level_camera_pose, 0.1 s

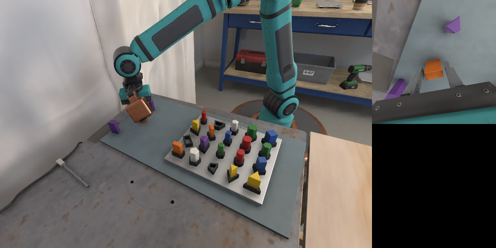R -211 465 608, 0 100 0, 98 0 18, 46. Camera 1244, -4 65 75, 100 6 0
R447616402500600500598500518046

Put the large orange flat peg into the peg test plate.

R447616402500600500598500519006
